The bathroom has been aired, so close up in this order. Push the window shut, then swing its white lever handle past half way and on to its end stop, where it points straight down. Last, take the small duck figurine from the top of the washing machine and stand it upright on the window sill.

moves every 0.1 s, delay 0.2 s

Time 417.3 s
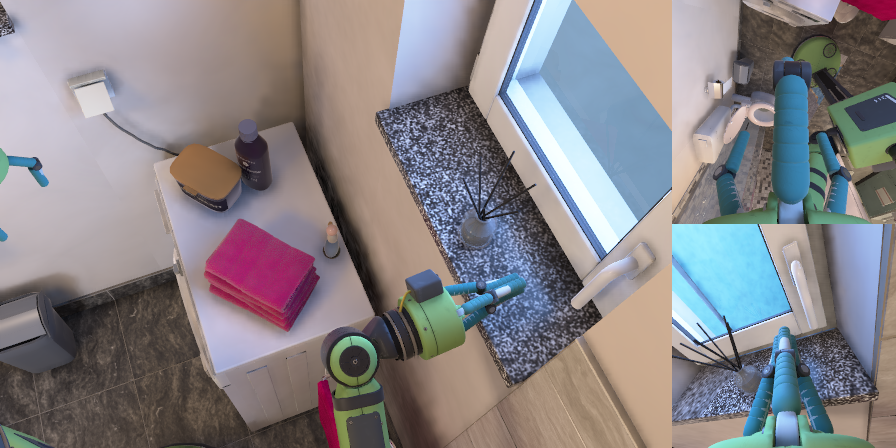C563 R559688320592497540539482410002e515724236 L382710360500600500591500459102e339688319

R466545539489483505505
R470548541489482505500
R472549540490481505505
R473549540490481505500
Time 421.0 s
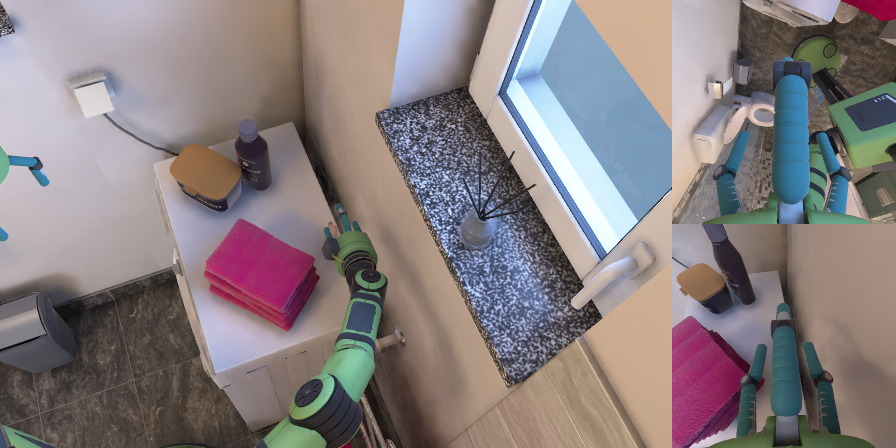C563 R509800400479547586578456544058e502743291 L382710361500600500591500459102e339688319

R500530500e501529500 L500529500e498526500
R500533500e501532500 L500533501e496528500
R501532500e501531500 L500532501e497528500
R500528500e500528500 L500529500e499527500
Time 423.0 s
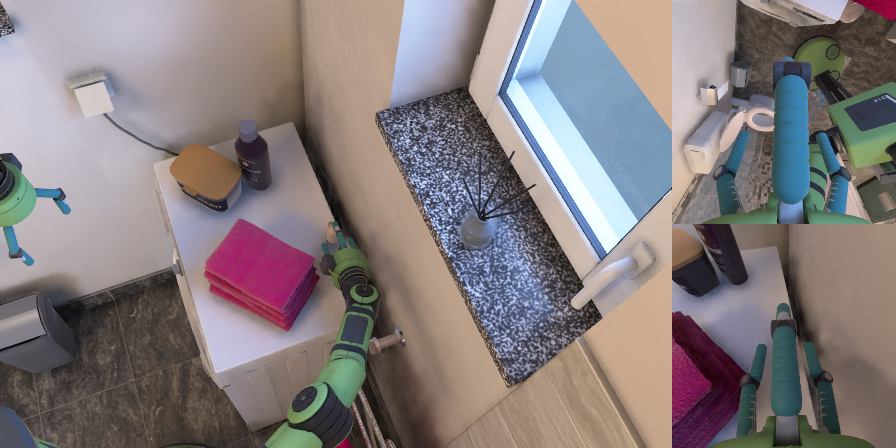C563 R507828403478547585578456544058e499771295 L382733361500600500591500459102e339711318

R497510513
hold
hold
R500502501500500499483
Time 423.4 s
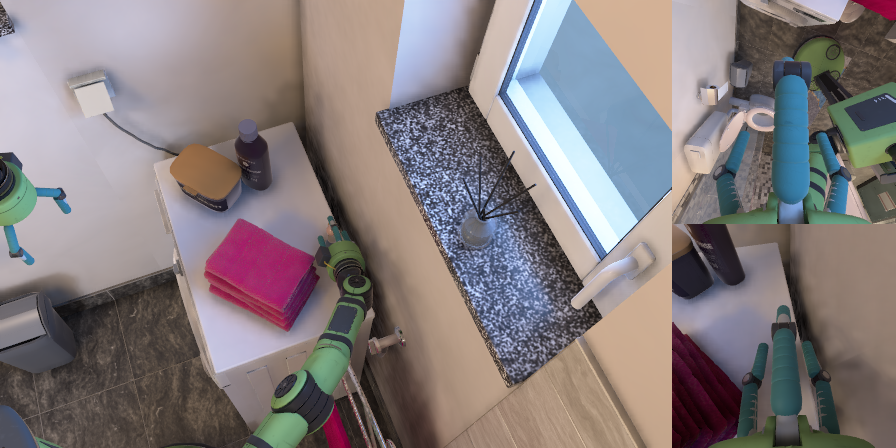C563 R504834411478547585579457544053e491782302 L382733361500600500591500459102e339711318

hold
R500501501
hold
R500500501501501500477
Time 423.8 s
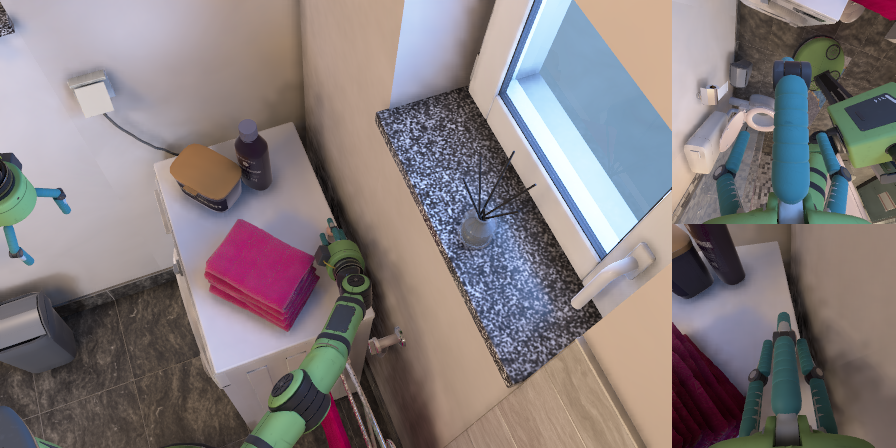C563 R504835411478547585578457545036e490783302 L382733361500600500591500459102e339711318

hold
hold
R500501501
hold
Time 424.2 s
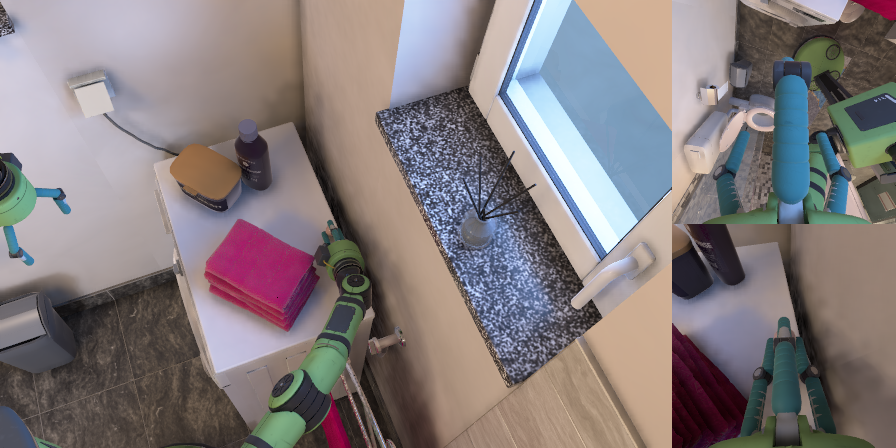C563 R504834411478547585579457544024e490783302 L382733361500600500591500459102e339711319

R500501501500500499490
hold
hold
hold
hold
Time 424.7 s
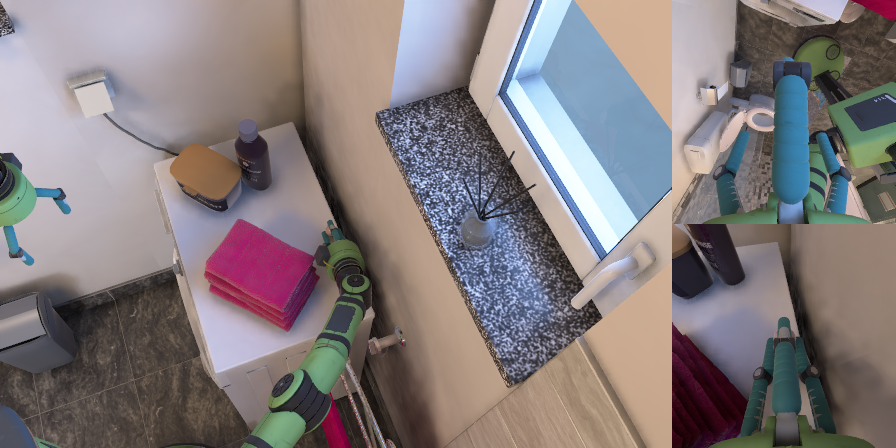C563 R504834411478547585578456544024e490783302 L382733361500600500591500459102e339711319

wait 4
R500499501 L500498500
R500493501e502494498 L500493500e499492500
R500484501e502485498 L500484500e499483500
R500474501e502475499 L500475500e501475500
R500467499e502468499 L499468500e505472498
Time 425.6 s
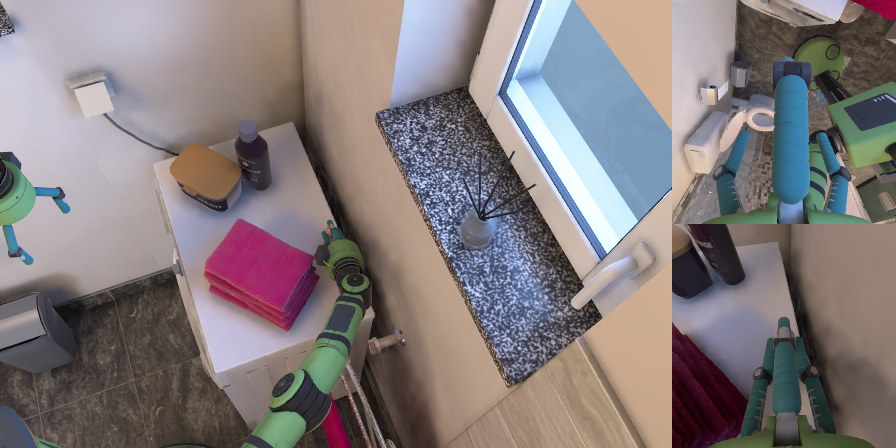C563 R504833411478547585578456544024e490782302 L382731361500600500591500459102e339711318

R500468499e502469499 L499469499e504473499
R501470499e501471499 L500471500e503473499
R501474500e500474500 L501474500e500474500
R500474500e500474500 L500474501e501473500
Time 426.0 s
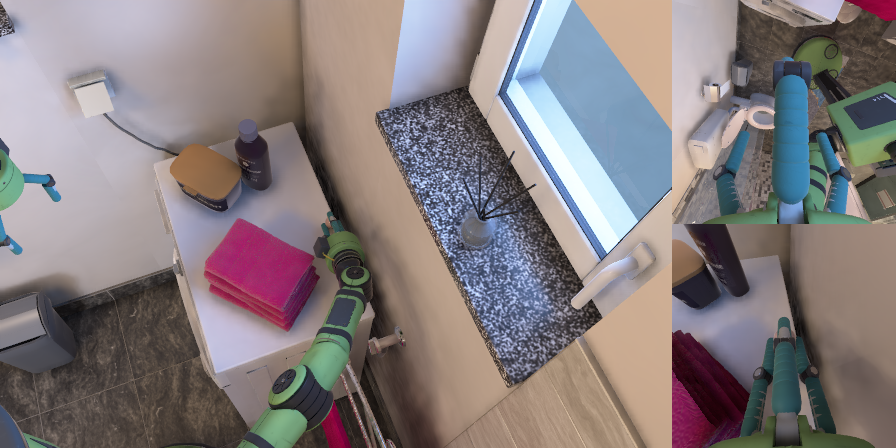C563 R504823411479547586578456544024e491773302 L382721361500600500591500459102e340702318

R500474500e500474500 L500475500e499474500
R499476500e499476500 L499477500e497475502
R500482500e498482501 L500482499e494477502
L500491500
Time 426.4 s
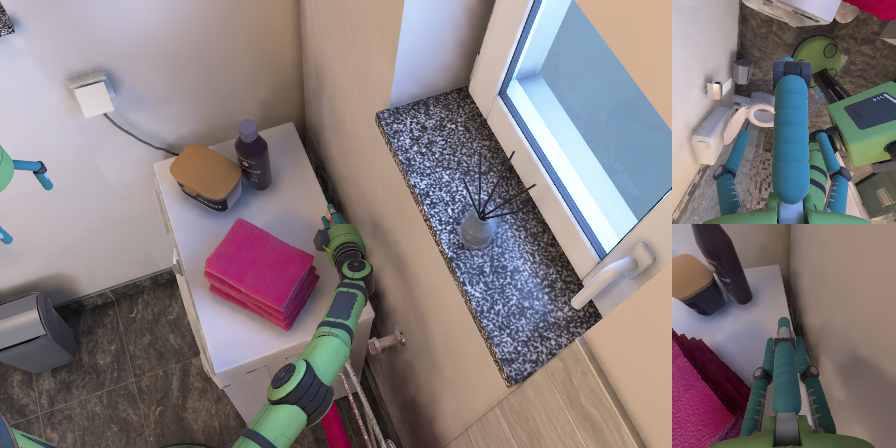C563 R504814411478547586578456544024e491763302 L382712361500600500591500459102e341693318

hold
L500500501
hold
hold
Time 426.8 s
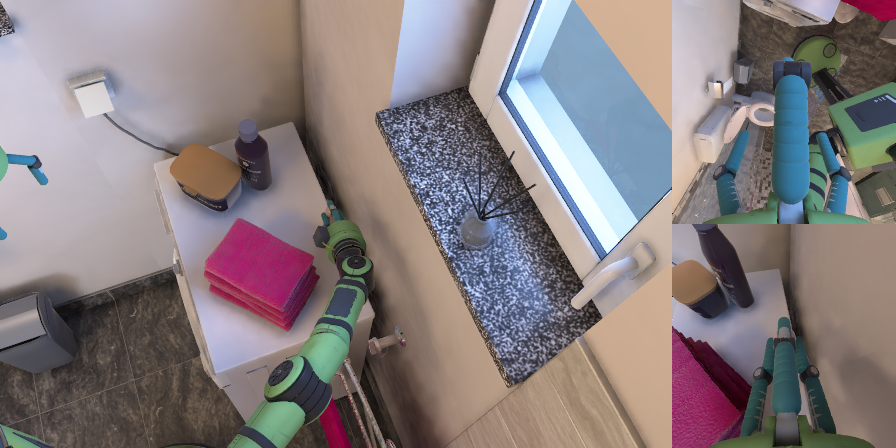C563 R504811411478547586578456544024e490759302 L382709361500600500591500460102e339687319

hold
R503489492500504500500
R506480485500507500500
R509467477500511500500
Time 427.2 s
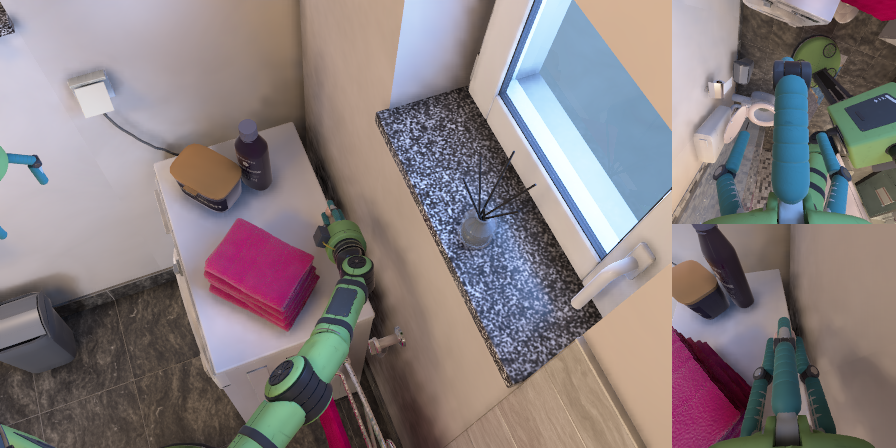C563 R504811411479547586578456544024e490759302 L382709361500600500591500459102e339687319

R510458468500514500500
R511449463500516500500
R512445459500517500500
R512445459500518501500e524465449
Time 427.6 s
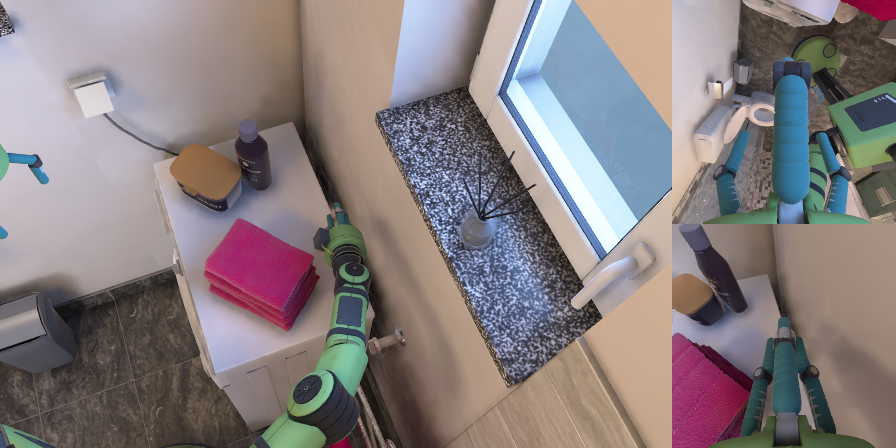C563 R508800403491547588584456532024e501745293 L383709361500600500591500459102e339687319

R513446459500519501500e522477450
R513447458499519501500e521489451
R514446458499518500500
R514446458499518500500
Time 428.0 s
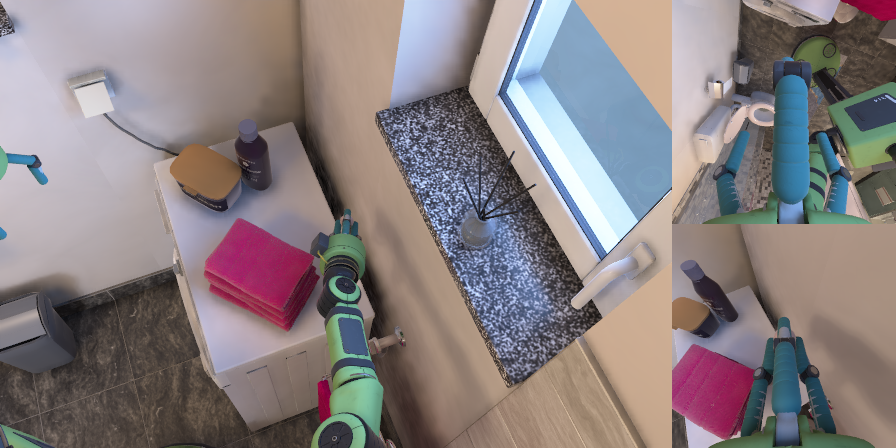C563 R512781389511546588589456513024e510732275 L382709361500600500591500459102e339687319

R515445459500519500500
R514445459500520500500
R515445459500520500500e500486473
R515446459500520500500e499488476
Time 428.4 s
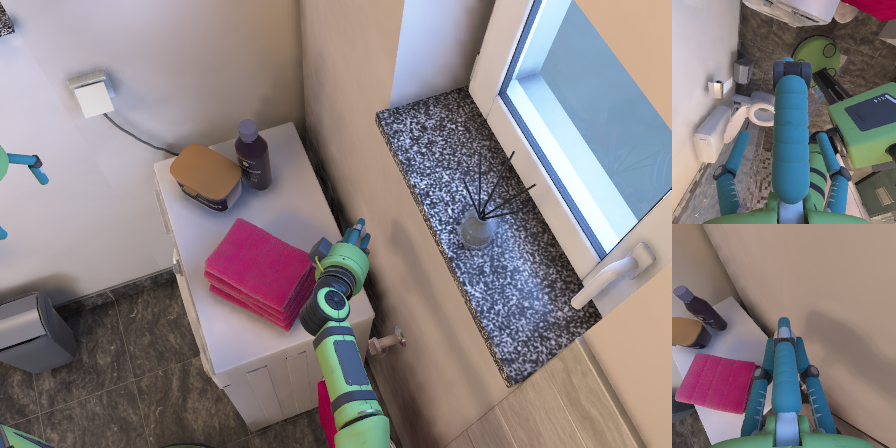C563 R517762374529547583590456493024e514727260 L383709361500600500591500459102e339687319

R515446459500520500500e497486479
R515445459500520500500e494482482
R515445458500520500500e492480484
R515445458500520500500e490479486
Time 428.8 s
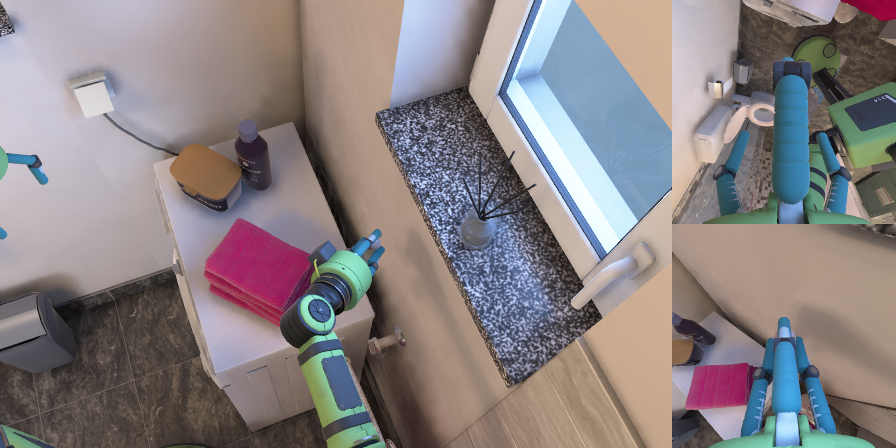C563 R522743360548547575586456473024e514722251 L382709361500600500591500459102e339687319

R515445458500520500500e488478488
R515444459500520500500
R515444458500520500500e489483495
R514445458500520500500e489483498
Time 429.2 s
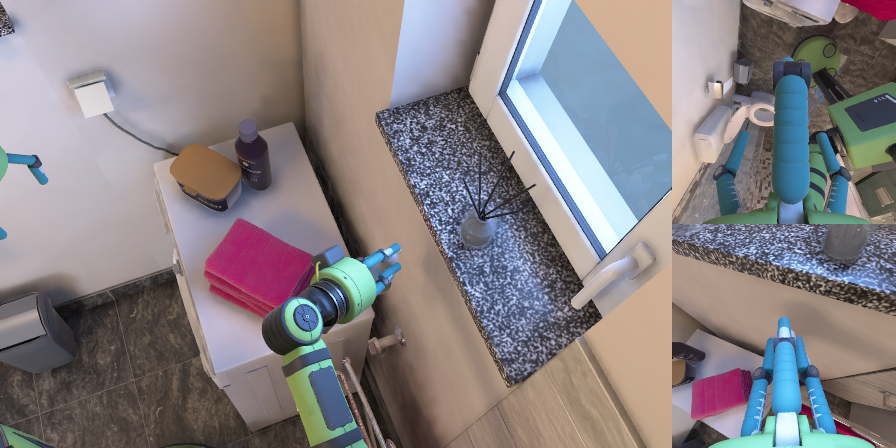C563 R526724345563547562577456454024e511715245 L382709361500600500591500460102e339687319

R514445458500520500500
R516445460500520500500
R520446462500519500500
R528452469500518500500
